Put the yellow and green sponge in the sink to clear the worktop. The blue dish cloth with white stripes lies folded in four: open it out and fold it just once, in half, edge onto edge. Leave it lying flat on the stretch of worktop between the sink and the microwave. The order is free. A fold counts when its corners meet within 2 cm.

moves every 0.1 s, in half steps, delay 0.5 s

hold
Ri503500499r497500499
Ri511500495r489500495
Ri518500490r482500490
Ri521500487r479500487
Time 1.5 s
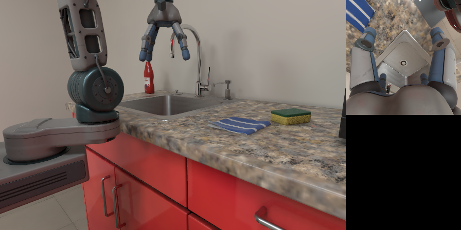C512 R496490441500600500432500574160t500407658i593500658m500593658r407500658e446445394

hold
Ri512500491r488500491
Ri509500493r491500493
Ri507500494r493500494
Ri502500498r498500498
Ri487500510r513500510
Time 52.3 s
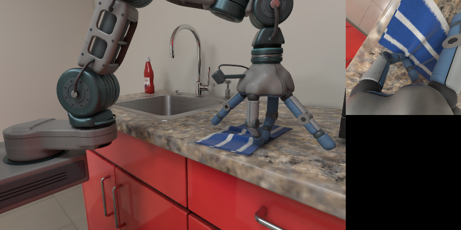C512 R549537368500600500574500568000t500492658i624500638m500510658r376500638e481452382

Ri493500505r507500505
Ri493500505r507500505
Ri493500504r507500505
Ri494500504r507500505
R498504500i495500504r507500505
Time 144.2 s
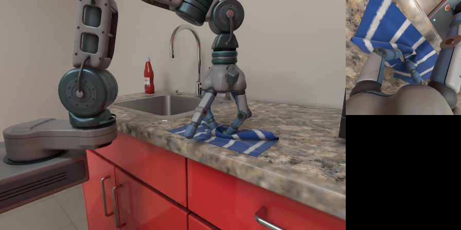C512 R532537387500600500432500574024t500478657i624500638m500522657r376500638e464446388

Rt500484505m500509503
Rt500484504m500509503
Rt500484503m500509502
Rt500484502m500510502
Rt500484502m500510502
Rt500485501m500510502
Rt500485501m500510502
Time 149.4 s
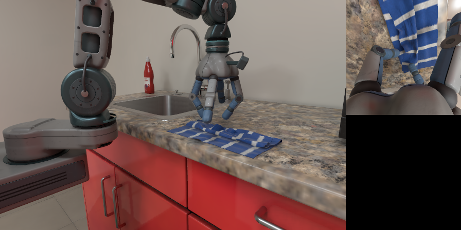C512 R529531401499600500405499531041t500474657i624500638m500533658r376500638e462445390

hold
hold
hold
Rm500510501
hold
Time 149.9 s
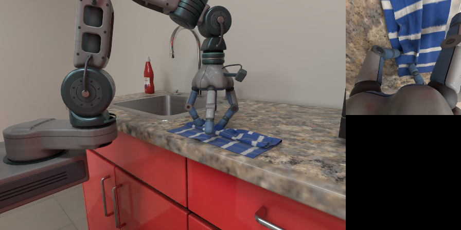C512 R527537402499600500402499521040t500474657i624500638m500533658r376500638e462445390

Rm500511501
Rm500512501
Rm500512501
Rm500512501
Rm500513501
Rm500513501
Rm500512501
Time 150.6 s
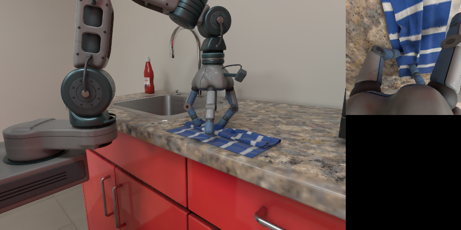C512 R527537402499600500402499521044t500475657i624500638m500538657r376500638e462445390

Rm500511500
hold
hold
hold
hold
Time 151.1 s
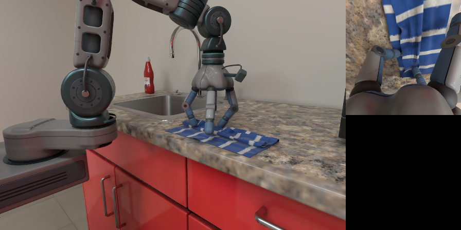C512 R527537402499600500402499521055t500475657i624500638m500550657r376500638e462445390

R500500500500506502500t500484501m500489500
R500492500500512502500t500460500m500500501
R502482498500518500500t500447497m500515500
R504472497500526500500t500446494m500530500
R509470493500532500500t500465498m500536499
R514476488500532500500t500487502m500525499
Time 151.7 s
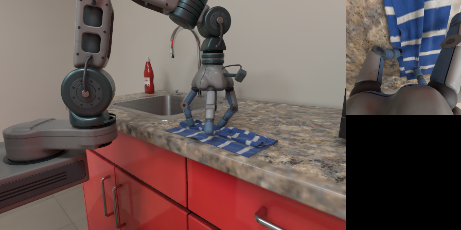C512 R527537402499600500402499521062t500476657i624500638m500557657r376500638e462445390

R520484483500532498500t500498503m500515499
R523490478498532498500
R529494475498532500500m500502500
R530498473500532500500
R529500475500530500500
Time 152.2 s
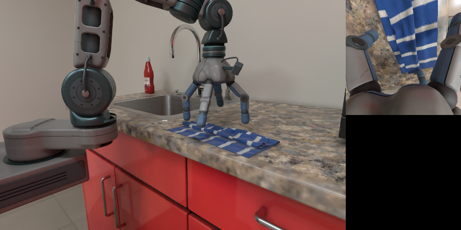C512 R528532401499600501408499540152t500408654i624500638m500579659r376500638e461445391

R523500478500526498500
R518500485500518498500
R511498490500510500500
R505498495500504500500
hold
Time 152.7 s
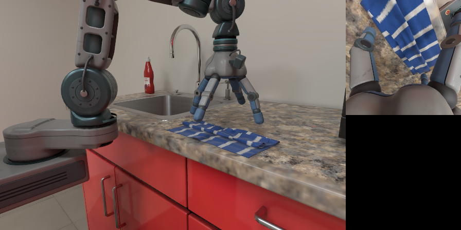C512 R535530396499600500424499565160t500406657i624500638m500594657r376500638e465446391

hold
hold
Rt500490495m500509496
Rm500510495
hold
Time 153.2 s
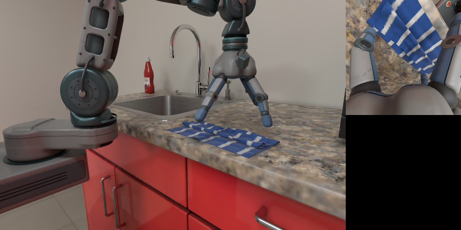C512 R539530392500600500435499576160t500406657i624500638m500594657r376500638e469447390

hold
hold
hold
hold
hold
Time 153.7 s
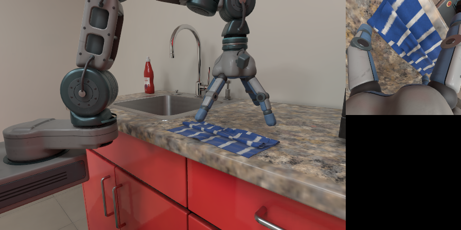C512 R539529392500600500435500576160t500397653i624500638m500601654r376500638e469447390

hold
R502508498500502500500
R503516495500506500500
R507526493500510500500
R511532490500510500500
R509534493
R506528497
R502520502500498500500
R502512502
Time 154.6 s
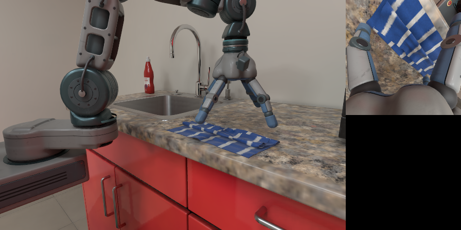C512 R539531391500600500436500577160t500396652i624500638m500604652r376500638e470447390

R500506500
R500504500
R500504500
hold
R498504500
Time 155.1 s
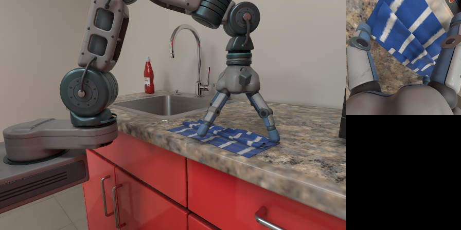C512 R541539390500600500439500580160t500396652i624500638m500604652r376500638e474449389

R493506495
R488506488
R476506477500498500500
R465506467500496500500
R452504455500494502500
R445504446500494502500
R443506444500494502500
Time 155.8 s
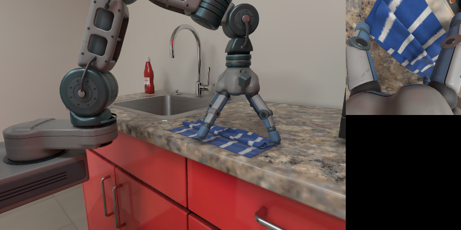C512 R541539390500600500439500579160t500394651i624500638m500606651r376500638e473449389

R441504444500494502500
R448504451
R457504460500496502500
R469504472
R479504481
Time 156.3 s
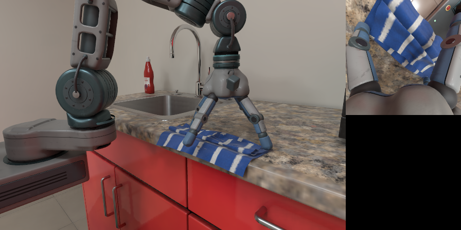C512 R530539379501600500435500576160t500394651i624500638m500607651r376500638e465446385

hold
hold
hold
hold
hold
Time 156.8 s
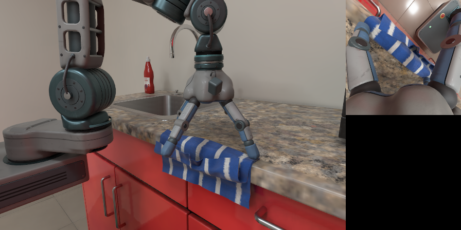C512 R520539369501600500433500574160t500394651i624500638m500606651r376500638e455445381

hold
hold
hold
hold
hold
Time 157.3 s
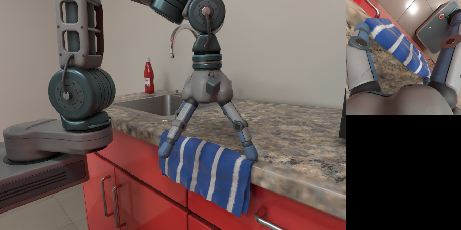C512 R519539368501600500433500574160t500394651i624500638m500606651r376500638e454445380

hold
R505506505
R514506514
R531504528
R545504540500498502500
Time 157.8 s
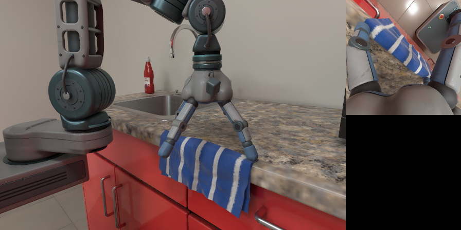C512 R519539368501600500433500574160t500394651i624500638m500606651r376500638e454445380

R554506550
R559506556
R564506559
R566506561
R566504561
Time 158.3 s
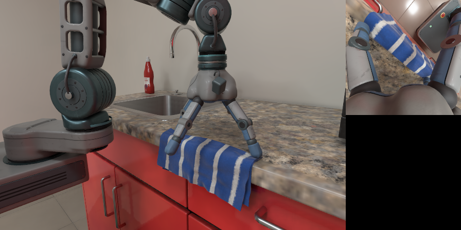C512 R523539372500600500433500574160t500394651i624500638m500606651r376500638e457445381

R564506559
R564506559
R564506559
R559506554
R550506547
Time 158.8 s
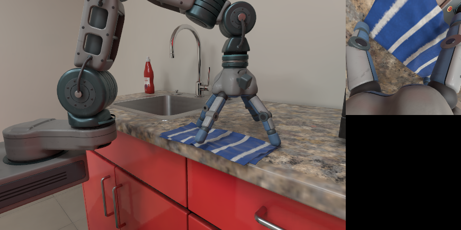C512 R539539386500600500433500574160t500394651i624500638m500606651r376500638e471448387

R535506533
R522504523
R512496510
R505484505
R500464502
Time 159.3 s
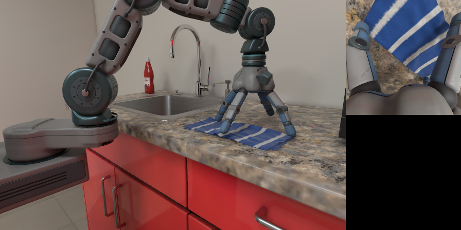C512 R555539401500600500433500574160t500394651i624500638m500606651r376500638e485454394

R500450500
R500456500
R500472500
R500486500
hold
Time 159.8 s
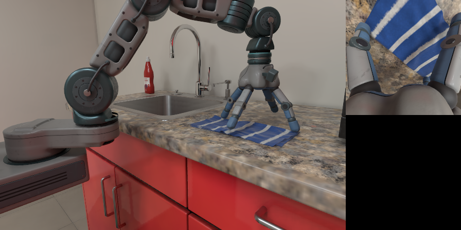C512 R559537405500600500432500574160t500396652i624500638m500605652r376500638e489457397

hold
hold
R498498500
hold
hold
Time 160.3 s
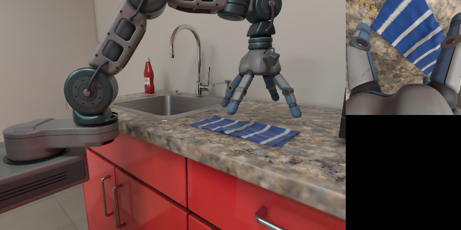C512 R559529404500600500432500574160t500396652i624500638m500604652r376500638e488456397

hold
Rt500512505m500494503
Rt500516507m500490505
Rt500526509m500486507
Rt500526507m500486506
Rt500526505m500486505
Rt500527502
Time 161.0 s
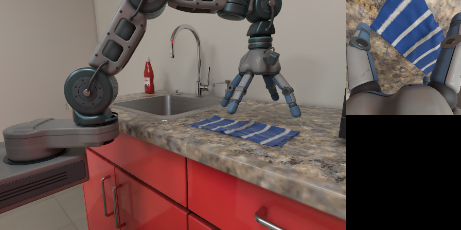C512 R559529404500600500432500574160t500396652i624500638m500604652r376500638e488456397

Rt500527500m500493502
Rt500526498m500494501
Rt500526495
Rt500521494m500496500
Rm500496500
